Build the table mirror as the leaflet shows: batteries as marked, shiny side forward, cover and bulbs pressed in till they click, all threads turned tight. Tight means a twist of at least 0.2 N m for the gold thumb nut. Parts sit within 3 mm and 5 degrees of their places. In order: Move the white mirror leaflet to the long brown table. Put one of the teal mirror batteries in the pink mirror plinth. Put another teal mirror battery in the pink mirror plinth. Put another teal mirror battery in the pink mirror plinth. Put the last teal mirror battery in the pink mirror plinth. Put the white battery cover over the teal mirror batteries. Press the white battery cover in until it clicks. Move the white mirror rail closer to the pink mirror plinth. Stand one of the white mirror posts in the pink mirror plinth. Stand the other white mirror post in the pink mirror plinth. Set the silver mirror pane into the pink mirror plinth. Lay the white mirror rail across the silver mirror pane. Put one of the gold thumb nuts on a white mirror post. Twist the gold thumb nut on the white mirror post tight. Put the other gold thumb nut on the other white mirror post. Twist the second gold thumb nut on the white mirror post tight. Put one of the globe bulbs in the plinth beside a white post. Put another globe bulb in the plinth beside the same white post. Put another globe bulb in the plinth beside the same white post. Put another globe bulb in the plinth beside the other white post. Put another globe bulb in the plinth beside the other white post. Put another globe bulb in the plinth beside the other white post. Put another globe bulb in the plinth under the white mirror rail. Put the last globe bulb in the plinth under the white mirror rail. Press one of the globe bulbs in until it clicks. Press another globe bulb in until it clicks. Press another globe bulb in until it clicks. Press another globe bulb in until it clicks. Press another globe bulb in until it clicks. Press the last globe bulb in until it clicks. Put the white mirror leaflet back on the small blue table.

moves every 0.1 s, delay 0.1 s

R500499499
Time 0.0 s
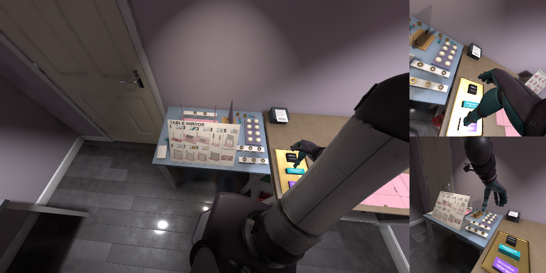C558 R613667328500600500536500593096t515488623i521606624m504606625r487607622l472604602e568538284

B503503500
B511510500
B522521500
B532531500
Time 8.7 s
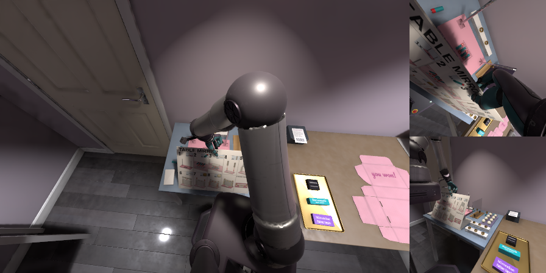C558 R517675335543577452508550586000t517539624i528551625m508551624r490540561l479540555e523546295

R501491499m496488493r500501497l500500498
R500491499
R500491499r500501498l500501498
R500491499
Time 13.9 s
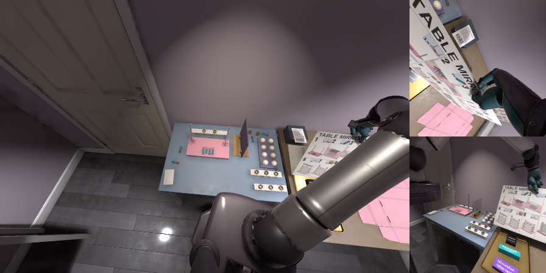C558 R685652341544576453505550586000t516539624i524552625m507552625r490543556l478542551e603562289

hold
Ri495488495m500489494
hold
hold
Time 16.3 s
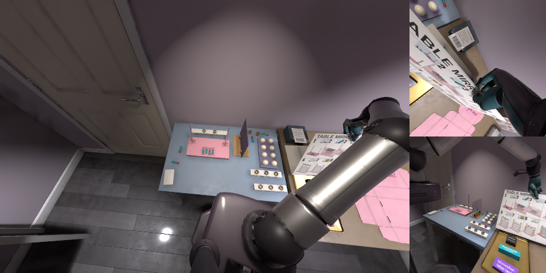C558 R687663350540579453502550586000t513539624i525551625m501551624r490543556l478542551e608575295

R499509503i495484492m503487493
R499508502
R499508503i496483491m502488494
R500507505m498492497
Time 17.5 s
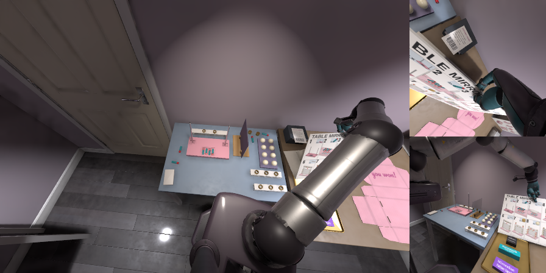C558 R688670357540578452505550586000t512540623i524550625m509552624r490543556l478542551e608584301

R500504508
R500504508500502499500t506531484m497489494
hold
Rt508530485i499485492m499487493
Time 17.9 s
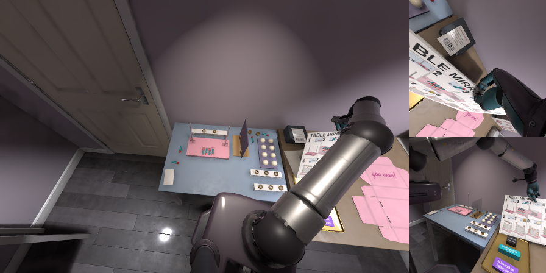C558 R688671361540578452508550586000t510540623i520550625m507553625r490543556l478542551e608588304

hold
R500502499
Rt509531484i498486493
hold
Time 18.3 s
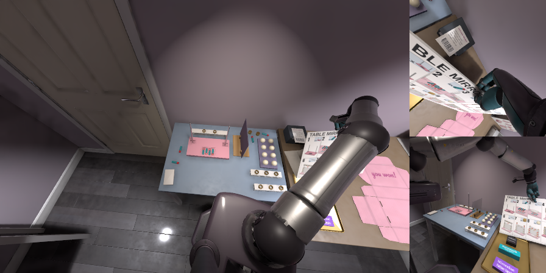C558 R688671361541577452508550586000t509539623i522549624m502552624r490543556l478542551e608588304

hold
R499498496t511531484
R499494494
R499491492
R498489492
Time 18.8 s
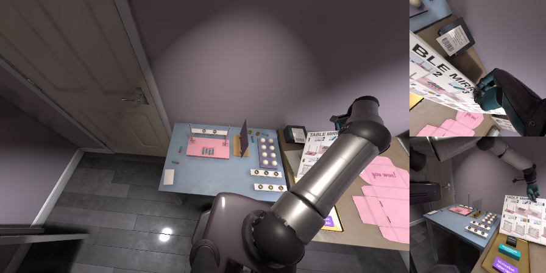C558 R688671360540578451508550586000t510540623i521550624m502553625r490543556l478542551e608586303

R497487491500500500500
R497488490
R497487490
R497487490
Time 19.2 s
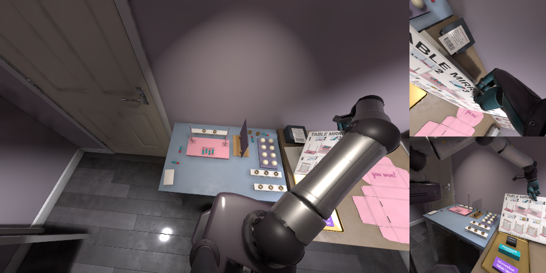C558 R687667357540578452508550586000t511539623i522551625m502552625r490543556l478542551e607582301

R497487490
R497487490
R497488490
R497488490
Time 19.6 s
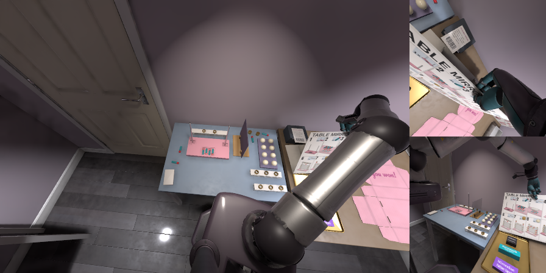C558 R687664354540578452508550586000t511539623i522551625m502552624r490543556l478542551e606577299

R497488490
R497488490
Ri497483492m503487493
R498494496
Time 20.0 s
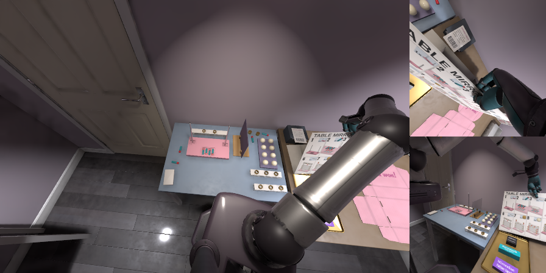C558 R686660351540578452508550586000t512539623i522551625m503552624r490543556l478542551e606573297

hold
hold
hold
hold
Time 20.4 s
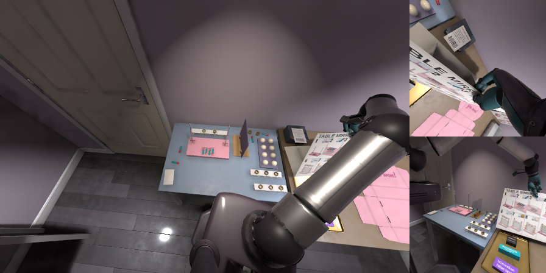C558 R686660351540578452508550586000t513539624i525550625m507552625r490543556l478542551e605573297

hold
Rt508532484m498487493
hold
hold
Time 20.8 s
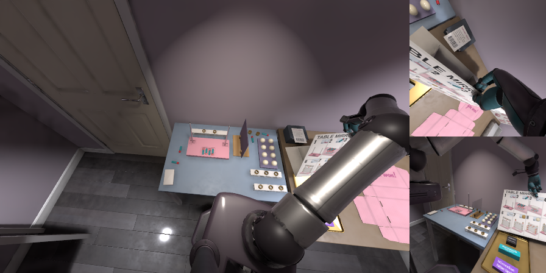C558 R686660351540578452508550586000t514539624i525550625m509552625r490543556l478542551e605573297

hold
hold
hold
Rt508532484
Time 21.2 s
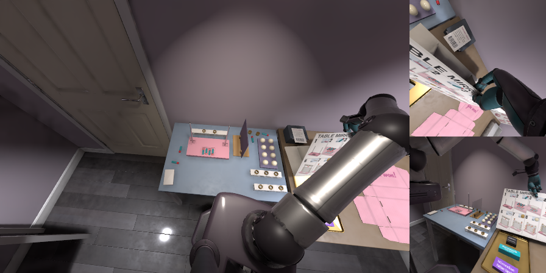C558 R686660351540578452508550586000t514539624i525550625m509552625r490543556l478542551e605573297

hold
hold
hold
R500499500499502499500t509532483
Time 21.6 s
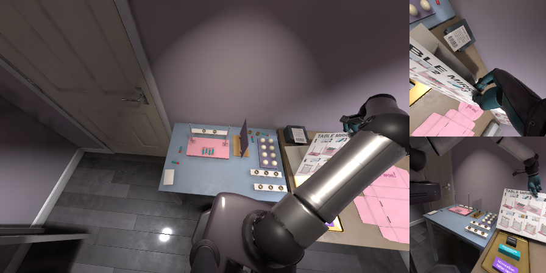C558 R686660351540578452508550586000t514539624i525550625m509552625r490543556l478542551e605573297

R500500500500504499500
R501501501500506499500
R501501500500506499500
R501501501499506498500
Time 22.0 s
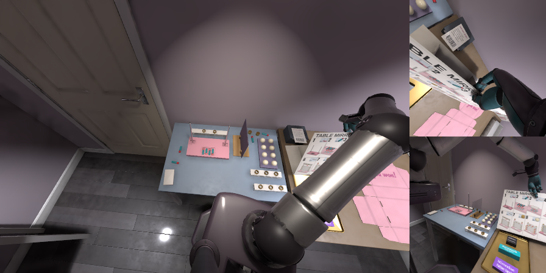C558 R687660351538577450513550586000t515539624i525550625m509552625r490543556l478542551e605574298

R501501501499506498500
R501501501499506498500
R501501501500507498500
R501501502500506499500t510532483m496486492
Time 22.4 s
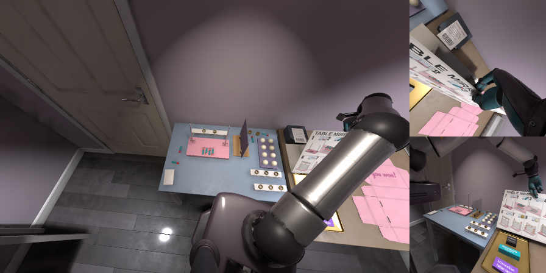C558 R687661352536576446520550584000t515539624i525550625m509552625r490543556l478542551e604576300

R500502504500505499500
R500502506
R499503507
R499503507
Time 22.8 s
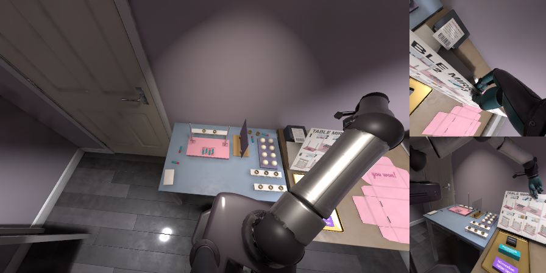C558 R688662353534576445524550583000t515539624i525550625m507552625r490543556l478542551e604579302

R499504505
R499505504
R499506502
R499507501
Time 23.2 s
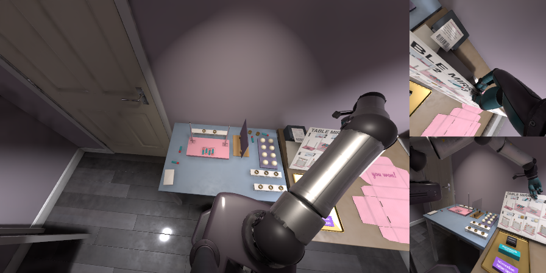C558 R688665355534576445524550583000t515539624i525550625m507552625r490543556l478542551e605581304

R499507500
hold
hold
hold
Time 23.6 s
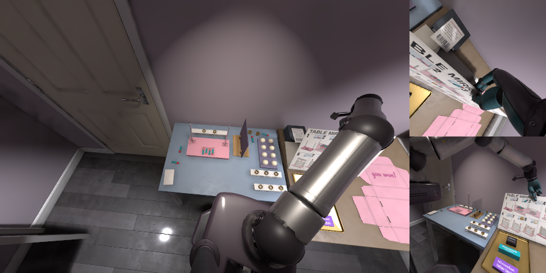C558 R688667355534576445524550583000t515539624i525550625m507552625r490543556l478542551e605583304

hold
R499500497
R499502496500499500500
R500504495500498500500t511533483i494483491
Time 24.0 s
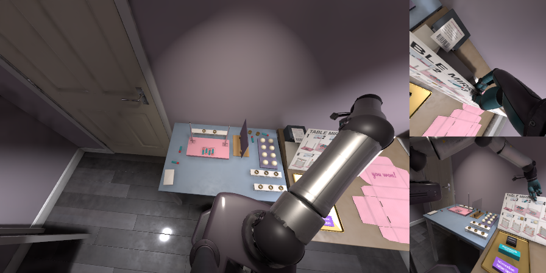C558 R688667355535576445524549584000t515539624i525550625m507552625r490543556l478542551e605582304

R500505497
R500505500
R500505504i497484492
R499504507
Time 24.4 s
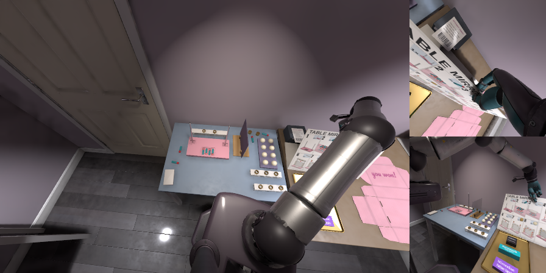C558 R688669355535576446522550584000t515539624i522551625m507552625r490543556l478542551e606584304

R499504508
R499504508
R500503508
R500503508
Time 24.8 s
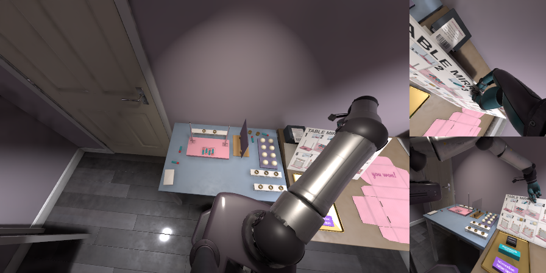C558 R689671358535576446522550584000t515539624i523551625m507552625r490543556l478542551e606588305

R500502507
R499501505
R499501502
hold
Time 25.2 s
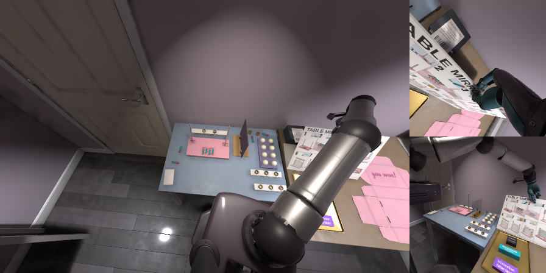C558 R689672360535576445522550584000t515539624i523551625m507552625r490543556l478542551e606591306

Rt510532483m498485491
hold
hold
Rt506517494i498492497m500492496
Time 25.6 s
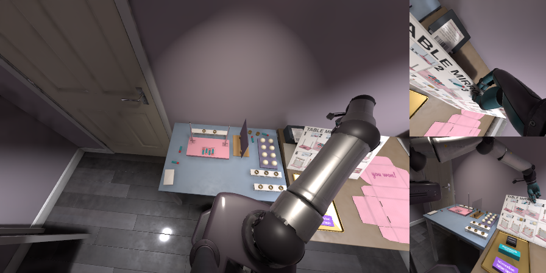C558 R689672360535576446522550584000t515539624i523551625m505552625r490543556l478542551e607591307

R499499499t501500500i500501500m501499500
Rt500498500i500502500m502502500
Rt501497500i500505500m501504500
Rt501491499i500512500m501512499r500499502l500499501
Rt501483500i501518501m500518500r500500504l500499504
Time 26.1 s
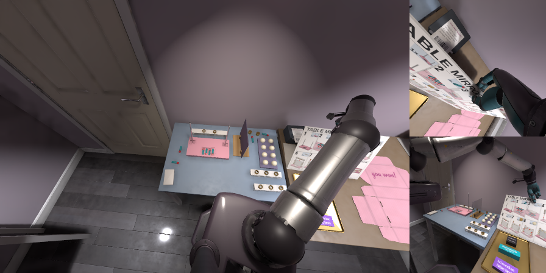C558 R689672360535576445522550584002t515536624i523553625m506554625r490543556l478542551e606591306

Rt500488500i501514500m500514500r500499503l500499503
Rr500498506l501499505
Rt499500500i500502500m500501500r500498505l501499504
R497494503r500499505l500500503
